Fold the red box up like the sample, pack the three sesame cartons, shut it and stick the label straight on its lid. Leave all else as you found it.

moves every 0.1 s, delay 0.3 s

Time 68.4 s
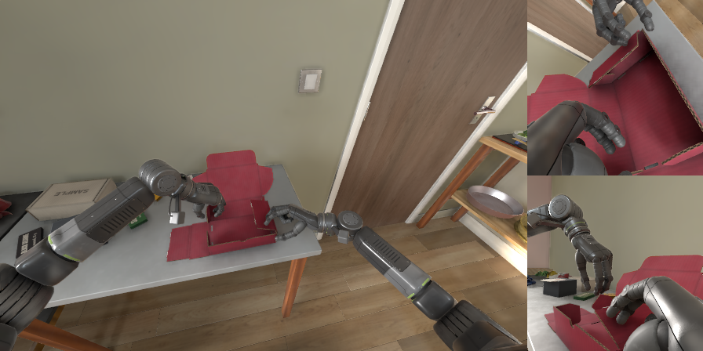C539 R509627338418554480445439557043t515518624i524575626m507575625r490540566l479539560e602616270 L457622349481597518410490459027t515474624i524433625m507432625r490460566l478461560e398587273 E486537

Rm499499500
hold
hold
L497503506500502500500
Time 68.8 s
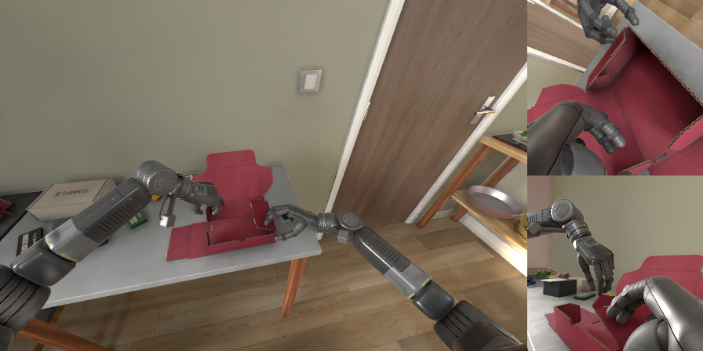C539 R509627338418554480445439557043t515518624i524575626m506576626r490540566l479539560e602616270 L455622352482595527405490470027t515474624i524433625m507432625r490460566l478461560e397587272 E486537

L495507512500505500500
L494512514
Rm499497499 L494516511
L496518506
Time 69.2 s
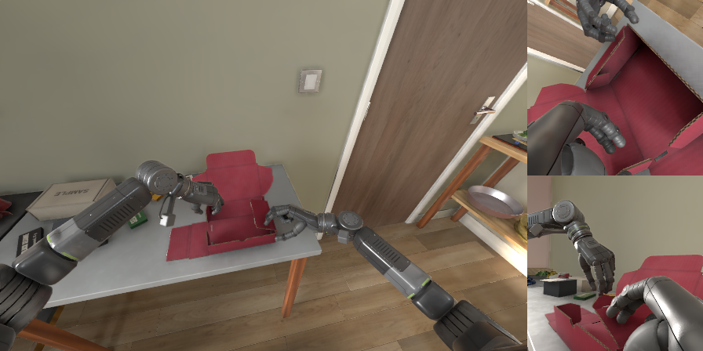C539 R509627338418554480445439557043t515518624i524575626m506577626r490540566l479539560e602616271 L454624353482595527405490471027t515474624i524433625m507432625r490460566l478461560e397587272 E486537

L497518502
L498512500
Rm500497500
hold
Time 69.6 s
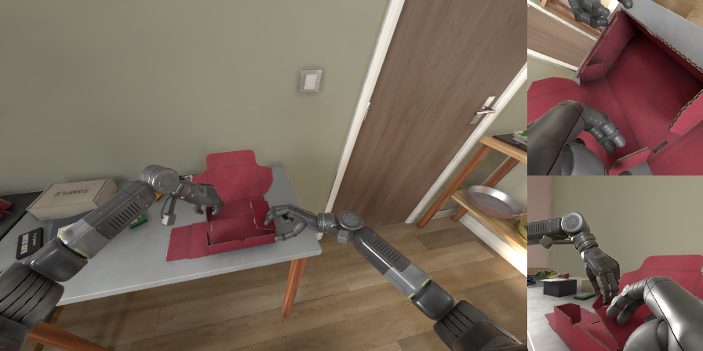C539 R509627338418554480445439557043t515518624i524575626m506576625r490540566l479539560e602616270 L453630357483595527404490474027t515474624i524433625m507432625r490460566l478461560e400588274 E486537

hold
Lt500496500i500504500m500505500
hold
Lt500496500i500504500m500505500
Rm500497499 Lt500496500i500504500m500505500
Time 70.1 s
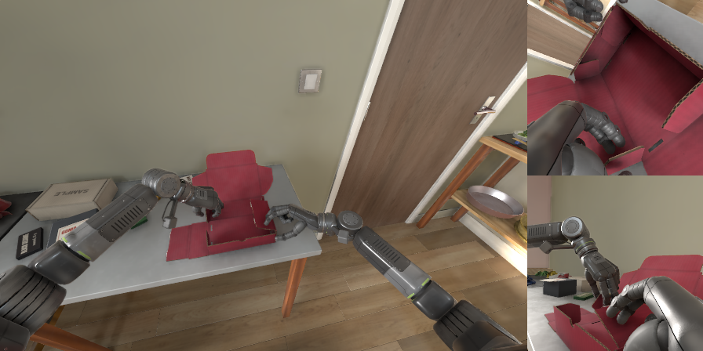C539 R509627338418554480445439558043t515518624i524575626m506576625r490540566l479539560e602616270 L452633358483595527404490474026t515474624i524433625m507432625r490460566l478461560e401590273 E486537

Lt500496500i500504500m500505500
Lt500496500i500504500m500505500
Lt500496500i500504500m500506500
Lt500496500i500504500m500506500
